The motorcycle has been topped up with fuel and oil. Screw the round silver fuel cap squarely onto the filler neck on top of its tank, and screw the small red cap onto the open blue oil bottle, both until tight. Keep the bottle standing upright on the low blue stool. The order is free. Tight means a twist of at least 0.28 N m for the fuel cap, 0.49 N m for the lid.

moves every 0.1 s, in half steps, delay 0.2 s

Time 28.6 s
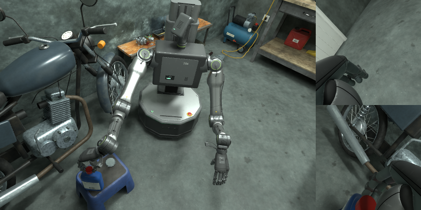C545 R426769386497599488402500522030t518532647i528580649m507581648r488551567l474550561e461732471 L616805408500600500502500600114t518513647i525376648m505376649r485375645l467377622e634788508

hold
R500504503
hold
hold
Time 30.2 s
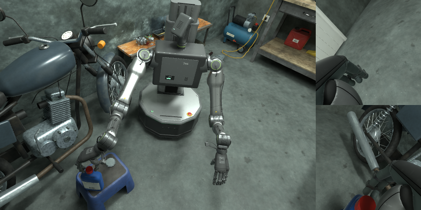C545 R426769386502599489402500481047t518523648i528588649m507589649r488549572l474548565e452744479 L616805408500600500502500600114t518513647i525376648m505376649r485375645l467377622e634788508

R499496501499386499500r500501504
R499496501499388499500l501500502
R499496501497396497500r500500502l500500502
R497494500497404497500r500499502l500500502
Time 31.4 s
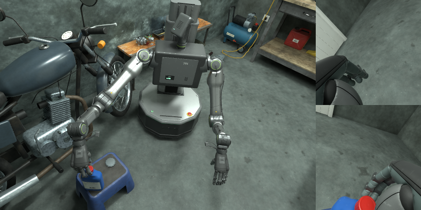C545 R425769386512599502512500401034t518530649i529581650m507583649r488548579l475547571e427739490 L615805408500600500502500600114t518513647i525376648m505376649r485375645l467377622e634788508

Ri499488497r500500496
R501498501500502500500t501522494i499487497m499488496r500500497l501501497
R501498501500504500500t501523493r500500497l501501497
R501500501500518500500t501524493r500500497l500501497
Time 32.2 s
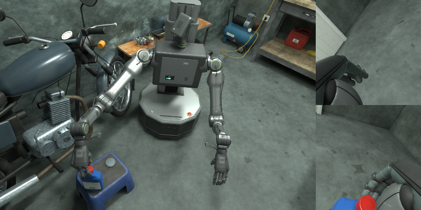C545 R425770386512599499492500400030t517532648i529580649m507581649r489548570l475548563e428744492 L616805408500600500502500600114t518513647i525376648m505376649r485375645l467377622e634788508

R503502503501592501500
R503502503501598501500r500502498l500501499
R504502502501600501500
R504502502501600501500
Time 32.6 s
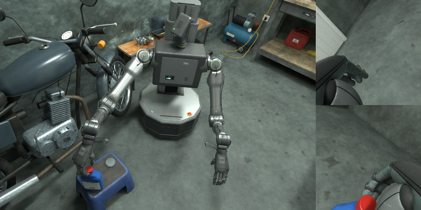C545 R425770386510599493440500420030t517533648i528580649m508581649r488550567l474549561e435750490 L616805408500600500502500600114t518513647i525376648m505376649r485375645l467377622e634788508

R504502502501600501500
R503502503503598500500
R503502503504594502500
R504502502503586503500
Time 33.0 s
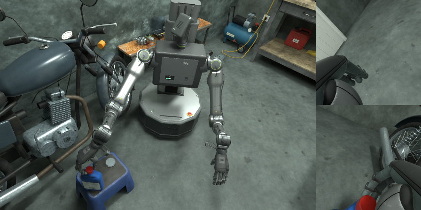C545 R425770386505599488405501470030t517532648i528580649m508581648r488551567l474550560e449747482 L616805408500600500502500600114t518513647i525376648m505376649r485375645l467377622e634788508

R505502503503574503500t505531490m499485495
R503502503501558501500
R503500503503534500500
hold
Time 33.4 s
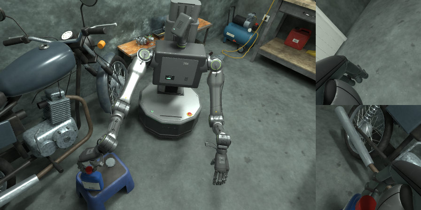C545 R425770386498599488402501521030t518532648i528580649m507581649r488551567l474550560e460734472 L616805408500600500502500600114t518513647i525376648m505376649r485375645l467377622e634788508

hold
R501502504500502500500
hold
R503502503500500500500
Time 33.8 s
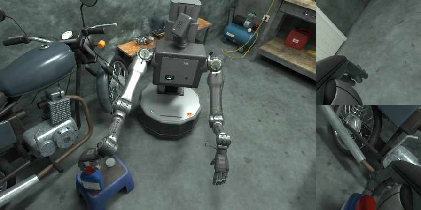C545 R425770386497599488403500524030t518532648i528580649m507581649r488551567l474550560e461730471 L616805408500600500502500600114t518513647i525376648m505376649r485375645l467377622e634788508

Lt502499500i500499500
Lt528482503i501489495m500494499r500499500
Lt561448492i503477489m500480496r499488496l498497498
Lt566415469i505461475m500461487r497475489l495493496
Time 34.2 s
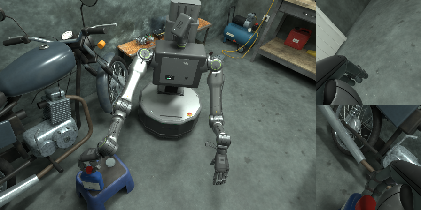C545 R426770386497599488403500525030t518532648i528580649m507581649r488551567l474550560e462730471 L616805408500600500502500600114t527508649i525374648m505374649r485374645l467377622e634788508

Lt531399448i505466474m500454477r496467483l490484488
Lt486416450i504480482m501474485r496472481l488479481
Lt471452472m501488489r497481484
Lt484484491i501495494m500493492r498490490
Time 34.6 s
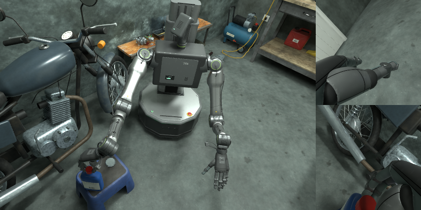C545 R426770386497599488403500525030t518532648i528580649m507581649r488551567l474550560e462730471 L616805408500600500502500600039t580386594i531335622m505325629r480336624l455359608e634788508

Lt492496499i500496495r499495494l499497496
R500500503 Lt496498500l499497496
R500494503 Lt497498499r500499499
R500490503
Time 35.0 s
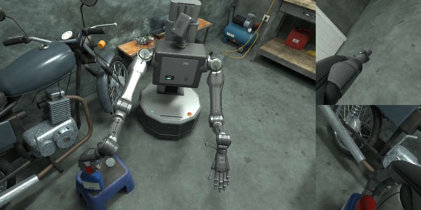C545 R425770386497599488403500525030t518532648i528580649m507581649r488551567l474550560e462730471 L616805408500600500502500600033t567377589i531334621m505318621r479328616l453356605e634788508

R501484501 Lt501500499
R501480501 Lt499500500
R501480501 Lt501500500
Lt499500500
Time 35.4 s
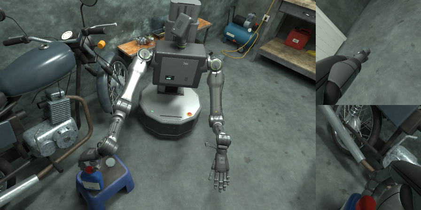C545 R426769386498599489403500524030t518532648i528580649m507581649r488551567l474550560e461730470 L616805408500600500502500600033t566376588i531334621m505318621r479328616l453356604e634788508

Lt499500500
Lt499500500
Lt501500500
R503490503 L492500499500502503500t501500500
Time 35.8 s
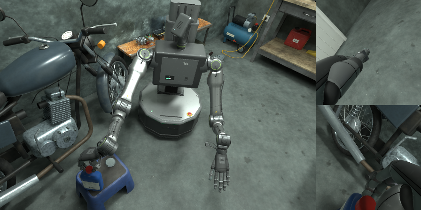C545 R426768386497599489403500524030t518532648i528580649m507581649r488551567l474550560e461729470 L616805408500600500502500600033t565376588i531334621m505318621r479328616l453356604e634788508

R505490506500496500500 L465504499505506512500
R509488510500490500500 L431508497512510519500
R515488514500482500500 L398512497515514526500i501496495
R522490518500476500500 L380514497518516532500
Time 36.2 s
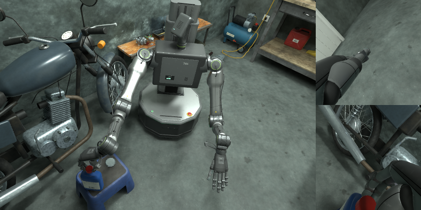C545 R426768386498599489402500522030t518532648i528580649m507581649r488551567l474550560e461731471 L610806408495600503505497600033t566376588i531334621m505318621r479328616l453356604e632787507

R528492523500468500500 L372510501519518534500
R535494530500462500500 L371506505521518535500
R542492535500456500500 L369500509521518535500
R544492538500452500500 L367494513521516535500
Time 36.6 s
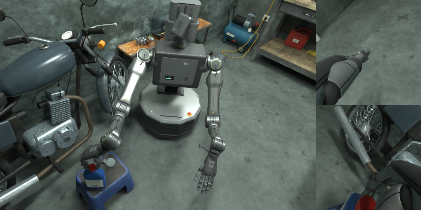C545 R431768390500599488400500503030t518532648i528580649m507581649r488551567l474550560e458743477 L586809408476596517518487597033t566376588i532333620m505318621r479328616l453356604e623784501

R549492540500450500500 L369488518521516535500
R551494540500448500500 L371484521522516537500
R553494541501448499500 L372480525523516535500
R553492541501450499500 L375474528523516535500
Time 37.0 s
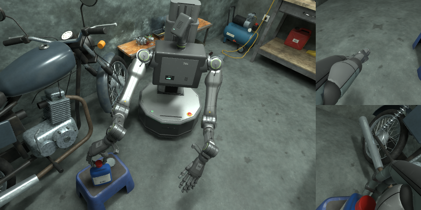C545 R441768398503599489405499469030t518532648i528580649m507581649r488551567l474550560e455756485 L558807412458583536534478591033t566376588i532333620m505318621r479328616l453356604e613779496

R551492540501454499500 L375468534523516535500
R549492537499460499500 L379464535525516534500
R545492532499466499500 L380460540525516534500
R539494529501472499500 L383454543526514533500
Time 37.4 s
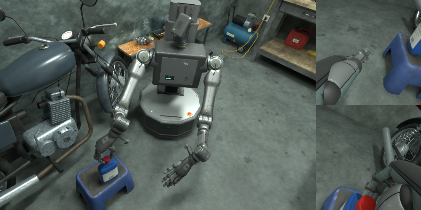C545 R450768405506599490417499444030t518532648i528580649m507581649r488551567l474550560e453765492 L535801418447566553549473583033t566376588i532333620m505318621r479328616l453356604e604774492

R534492526501478499500 L385450546526514533500
R527494521501484499500 L388448549528514531500
R519492515499490499500 L394446549528514529500
R512494508500494500500 L402448547527512527500
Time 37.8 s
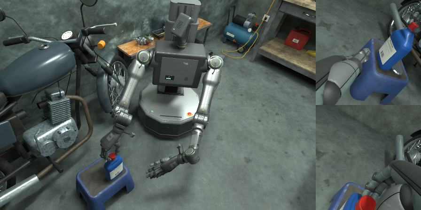C545 R455768409508599491425500434030t518532648i528580649m507581649r488551567l474550560e453768495 L516793426442547566561471574033t566376588i532333620m505318621r479328616l453356604e594768489

R507498505 L421454538523510523500
R503502503t503530489 L444466528515506516500
R501504501 L472482517508502509500
R501502501
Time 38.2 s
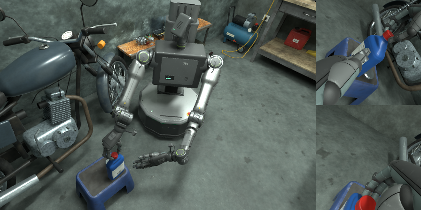C545 R457769410508599492427500432030t518532648i528580649m507581649r488551567l474550560e454770496 L500784434442528576570470565033t566376588i532333620m505318621r479328616l453356604e585762487

hold
L501496501
hold
hold
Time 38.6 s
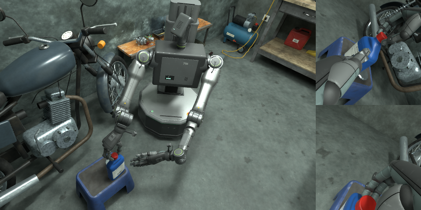C545 R457770410508599492427500432030t518532648i528580649m507581649r488551567l474550560e454770496 L499783435441526577571471564033t566376588i532333620m505318621r479328616l453356604e585762487

hold
hold
L503494503
hold
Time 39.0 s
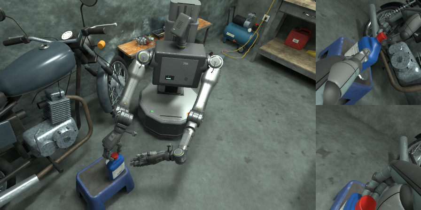C545 R457770410508599492427500432030t518532648i528580649m507581649r488551567l474550560e454770496 L499783434441526577571471564033t566376588i532333620m505318621r479328616l453356604e585762487

L503494503
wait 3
R500498500t501520494i499489497m500490496
R500496500t500505499i500497499m500498499
R501494501t500499500i500501500m500501500
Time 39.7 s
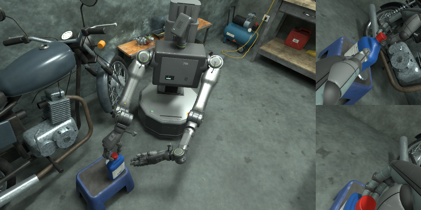C545 R457770410508599492427500432030t518532648i528580649m507581649r488551567l474550560e454770496 L499783435441526577571470564033t566376588i532333620m505318621r479328616l453356604e585763487

R500490503
R501484501i499501500m500501500
R501478501500496500500t500500499
R500476500500476500500t500497500i500503500m500503500
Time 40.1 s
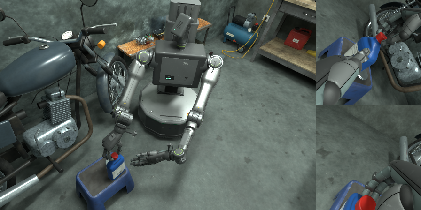C545 R456769410508599492427500432035t518530648i528582649m507583649r488551567l474550560e454770496 L499783435441526577571471564033t566376588i532333620m505318621r479328616l453356604e585762487

R499476501500452500500t500493500i500507500m500506500r500500503l500498504 L499498501
R496476501501424501500r500499504 L487500501
R499476501503404503500t500501500i500499500m501498500r500497511l501498509 L477502499
R499482501501394504500t500507500i500492500m501493500 L469504498
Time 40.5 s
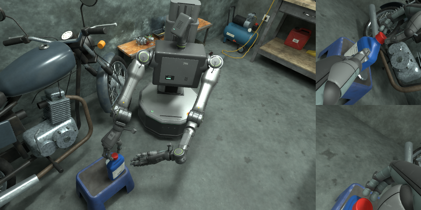C545 R456765410509599494441500419044t518525648i528588649m507587649r488550569l474548563e446767497 L499783435441526577571471564033t566376588i532333620m505318621r479328616l453356604e584762487

R500488500500390503500t500510500i500489500m501490500l501499505 L468504497501500501500
R500494500499392501500t500504500i500495500m500495500 L469504498
R500494500497398500500t500503500i500495500m500495500 L472502498500500500500
R501496501497402500500t500503500 L477502499
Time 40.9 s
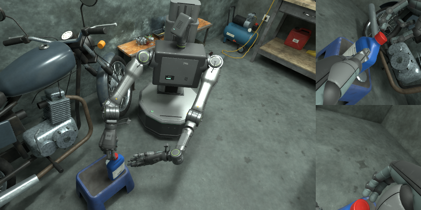C545 R456763410507600501503501400030t518532648i528580649m508579649r488548578l475546571e431759500 L493784434441525577571470564033t566376588i532333620m505318621r479328616l453356604e581756484

R501496501497404500500t501506499i500496499m500496499r500500499l500500499 L483500502
R503496500496402501500t500499500i500499500m500499500r500501500l500501500 L489500502
R501498499496410501500t500501500i500499500r500500501 L490498504
R501500501497420500500t500499500i500501500m500501500r500500501l500500501 L487496503
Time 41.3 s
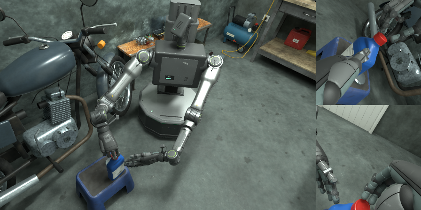C545 R456763410504600504561501421021t518536647i528576649m508575649r488548578l475546570e428751496 L489785434442525577571470564033t566376588i532333620m505318621r479328616l453356604e578751483

R501502501497444500500
R501500501499470501500 L496496504
Li500497496
hold
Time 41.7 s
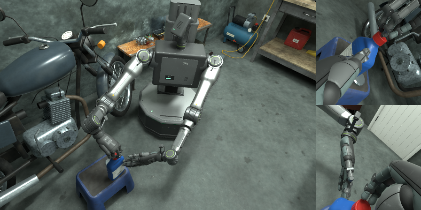C545 R456764410502600503590500456023t518535647i528576649m508576649r488548579l474546571e431745490 L487785434441525577571470564033t566376588i531333620m505318621r479328616l453356604e577750482

Li500496495
Li501495494
Li501495493
R501498501 Li501495493
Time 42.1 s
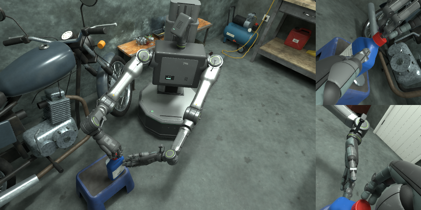C545 R456764410501600503591500458023t518535647i528577649m508576649r488548579l474546571e432745490 L487785434441525577571470564033t566376588i531332619m505318621r479328616l453356604e577750482

R503504500 L501496504i501496493
R503510497500502500500 Li501496493
R501514499 Li501495491
R499516501t500500501m500501501 Li502494490
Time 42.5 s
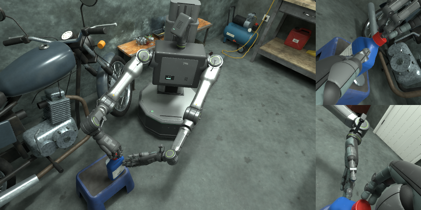C545 R456764410501600503591500458023t518535647i528577649m508575648r488548579l474546571e432745490 L487785434441525577571470564034t566376588i531330617m505318621r479328616l453356604e577750482

R497520503
R496524504m500503502 Li500502503
R494528505t500503499i500499500m500502502r500500499l501500499 Li499504507
R494532505t500507498i500497499m500500501r500500497l501500497 Li499503505
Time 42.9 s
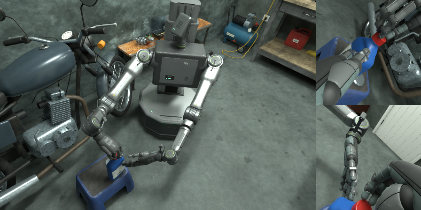C545 R457765409502600502590499457022t518535648i528577649m508574647r488548579l474546571e432746491 L487785434441525577571470564037t566376588i533325608m505318621r479328616l453356604e577750482

Rt500508498m500500502r500500496 Li499502503
R494530505t500508498i499496499m500500502r500500496l501500497 Ll500497497
Rt500510498i499495499m500499502r500500496l501501497
Rt500511498i499494499m500499502l501501497
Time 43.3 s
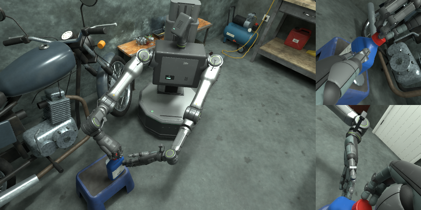C545 R456765409501600501590499457020t519536647i528576649m507573646r488548576l475547568e432746491 L487785434441525577571471564035t566376588i532329615m505318621r479328616l453355604e577749482

Rr500500497l500500497
Rt500509498i499495499r500501497l500500497
R497534505500500500500t500507498m500501502r500501497
R498536507497500503500t500505499i500496499m500502502r499501497l500501498
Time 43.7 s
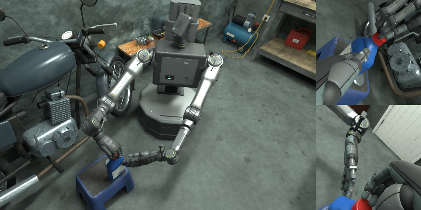C545 R456765410501600501590499457018t519538647i528577649m507571646r489548571l475547564e432746491 L487785434441525577571471564035t566376588i532329615m505318621r479328616l453353601e577749482

R498540507494500505500t500503500i500497500m500503503r499501498
R497544508493502507500t500504499i500496499m500503502r499502500l500501500 L500500503
R497548508491502505500t500510498i499493499m500500502
R494552508493500504500t501513497i499492498m500499501r500501500l500501500 L497500503
